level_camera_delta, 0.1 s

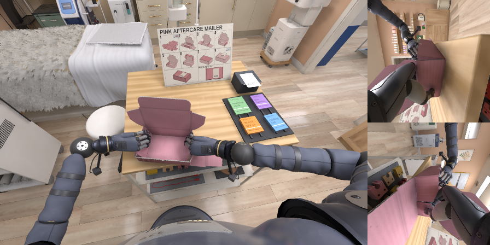R 39 564 305, -26 63 73, -96 -11 -25, 0, tips 14 42 124, 21 54 126, 4 54 125, -12 53 122, -27 51 109. L -175 566 321, 36 61 71, -93 20 31, 18, tips 15 -33 122, 21 -68 124, 4 -63 124, -13 -65 122, -27 -68 109. Base. Head -8 54. Camera 1482, 0 81 59, 100 0 0

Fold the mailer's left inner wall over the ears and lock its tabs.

R501504500499500500500t506532483i499481491m500492496r501492496l500500500 L500501501500497503484t503474490i499517496m500512497r500505500l500505500 B500500500
